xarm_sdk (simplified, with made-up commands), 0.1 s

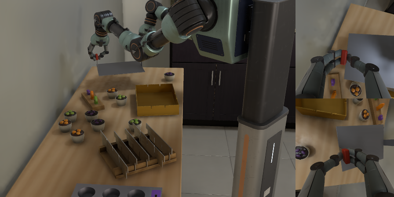R 633 -57 162, 1 38 -93, 56 77 32, 7, tips 0 -11 144, 12 13 146, -12 13 146. L 751 140 161, 43 -7 -90, -47 -87 -15, 6, tips 0 11 145, 12 -12 146, -12 -12 146. Base. Camera -713 1154 756, 66 -61 -43, -68 -73 -2
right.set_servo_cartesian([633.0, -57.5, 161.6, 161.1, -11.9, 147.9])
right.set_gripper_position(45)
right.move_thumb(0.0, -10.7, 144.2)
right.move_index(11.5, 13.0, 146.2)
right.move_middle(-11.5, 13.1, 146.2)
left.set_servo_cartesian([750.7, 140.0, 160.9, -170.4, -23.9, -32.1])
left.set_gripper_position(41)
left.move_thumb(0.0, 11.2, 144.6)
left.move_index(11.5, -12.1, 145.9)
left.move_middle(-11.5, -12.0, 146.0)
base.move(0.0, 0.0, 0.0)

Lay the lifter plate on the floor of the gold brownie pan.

right.set_servo_cartesian([632.6, -58.3, 162.7, 160.9, -11.9, 147.9])
right.set_gripper_position(0)
right.move_thumb(0.0, 16.9, 127.5)
right.move_index(11.5, -11.6, 134.2)
right.move_middle(-11.5, -11.7, 134.2)
left.set_servo_cartesian([750.5, 139.3, 161.8, -170.2, -23.9, -32.2])
left.set_gripper_position(0)
left.move_thumb(0.0, -18.5, 126.7)
left.move_index(11.5, 11.0, 134.8)
left.move_middle(-11.5, 11.1, 134.9)
base.move(-9.1, -44.2, 4.8)
